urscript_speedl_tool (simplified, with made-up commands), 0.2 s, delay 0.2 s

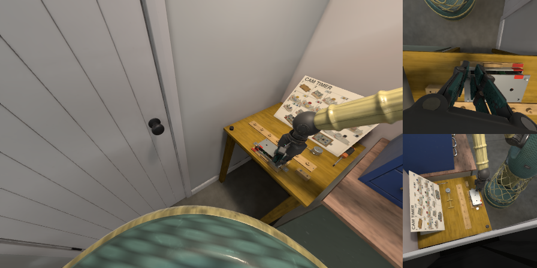R 372 544 356, 0 100 0, -29 0 96, 15. Camera 1414, 0 72 70, 100 0 0

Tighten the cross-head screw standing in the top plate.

speedl(in_tool([0.000, 0.000, 0.000, 0.00, 0.00, -0.01]), a=5)
rq_move(255)
